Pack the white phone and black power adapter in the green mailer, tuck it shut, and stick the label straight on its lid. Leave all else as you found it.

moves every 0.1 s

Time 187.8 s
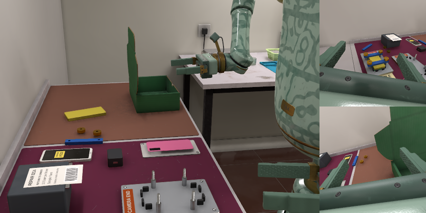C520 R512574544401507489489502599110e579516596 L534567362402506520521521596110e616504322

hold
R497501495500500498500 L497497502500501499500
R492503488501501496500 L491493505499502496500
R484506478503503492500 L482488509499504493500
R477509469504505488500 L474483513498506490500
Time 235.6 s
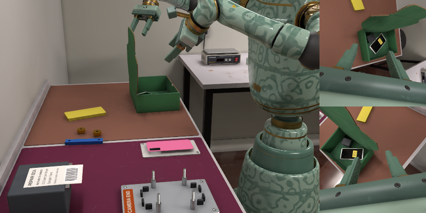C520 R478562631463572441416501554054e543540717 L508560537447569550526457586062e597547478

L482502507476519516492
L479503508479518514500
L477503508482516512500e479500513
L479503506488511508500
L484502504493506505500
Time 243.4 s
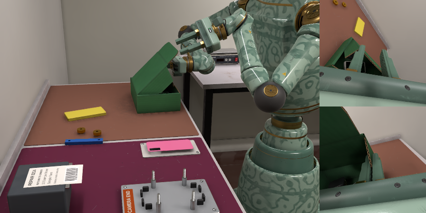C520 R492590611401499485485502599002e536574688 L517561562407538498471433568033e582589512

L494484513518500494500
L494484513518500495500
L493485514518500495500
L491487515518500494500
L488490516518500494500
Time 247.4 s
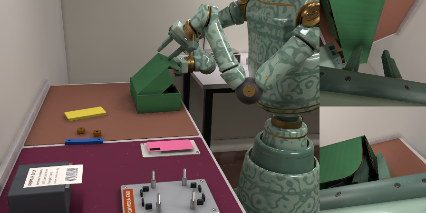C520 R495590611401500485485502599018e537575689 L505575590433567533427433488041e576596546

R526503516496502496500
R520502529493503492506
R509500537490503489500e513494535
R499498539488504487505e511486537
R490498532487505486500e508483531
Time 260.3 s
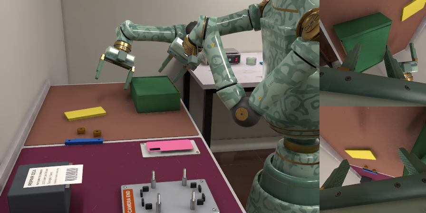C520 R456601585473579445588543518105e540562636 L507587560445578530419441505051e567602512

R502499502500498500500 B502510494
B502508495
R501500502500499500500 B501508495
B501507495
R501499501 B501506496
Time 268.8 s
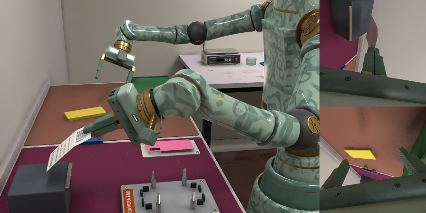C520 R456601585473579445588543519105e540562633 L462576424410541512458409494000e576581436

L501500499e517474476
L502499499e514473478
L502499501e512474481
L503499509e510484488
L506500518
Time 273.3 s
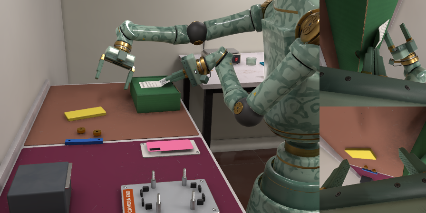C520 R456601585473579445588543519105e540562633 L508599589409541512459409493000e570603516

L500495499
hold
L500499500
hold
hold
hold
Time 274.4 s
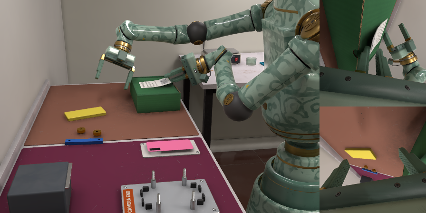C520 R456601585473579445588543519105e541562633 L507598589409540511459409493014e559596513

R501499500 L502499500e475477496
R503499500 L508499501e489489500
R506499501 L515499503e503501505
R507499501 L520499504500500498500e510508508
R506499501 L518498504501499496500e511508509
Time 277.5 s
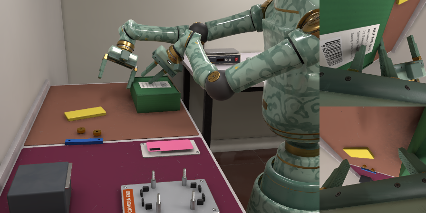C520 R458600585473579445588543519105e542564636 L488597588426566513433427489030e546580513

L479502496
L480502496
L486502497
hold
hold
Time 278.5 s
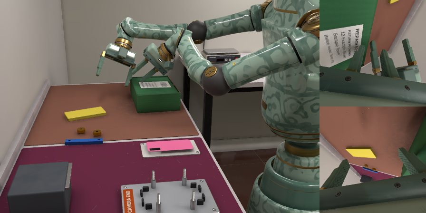C520 R456597587473579445588543519105e541561635 L480593586426566513433427489034e544577513

R493471518 L515469489496504502511
R500467526 L520471477492507503500
R507466534 L524475467488509503511e497505473
R515469539 L525478461486511503500
R521474541 L525478460486511503514
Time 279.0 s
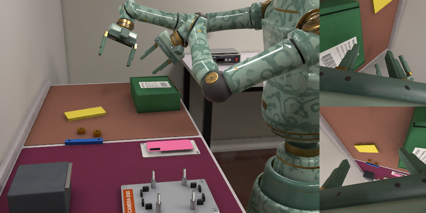C520 R458582601473579445588543518105e542554643 L490581573425565513436424509056e543578502

R522479538 L524480462487510503500
R521481536 L522482465488510503500
R517485526 L516487474491507503500
R512490517 L511491482493505502500
R506495509 L506495491
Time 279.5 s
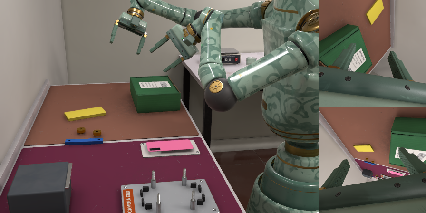C520 R467573617473579445588543518105e550553657 L500573558423563514443424532070e543581492

L502498496
hold
hold
L501500500
hold
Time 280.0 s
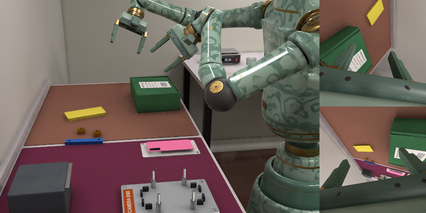C520 R467573617473579445588543519105e550553658 L500573557423563513444424533070e543581492

hold
hold
hold
hold
hold
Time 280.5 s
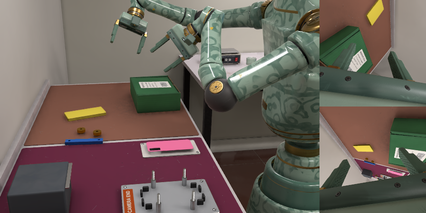C520 R467573617473579445588543519105e550553658 L500573557423563513444424533070e543581492

done
